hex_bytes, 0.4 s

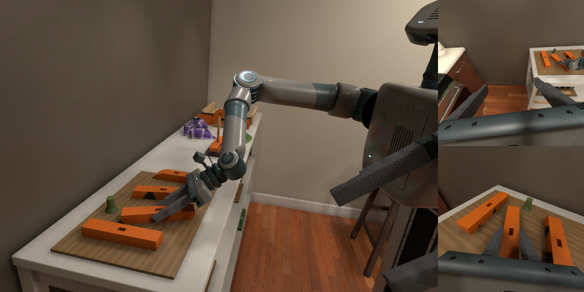R -151 467 685, -81 57 -16, -19 0 98, 39. L 168 173 244, -79 62 5, 6 -2 100, 128. Base. Camera 1356, 2 34 94, 100 -6 0

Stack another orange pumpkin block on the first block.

8CB80677C800800800C53800800800800800800000800800800
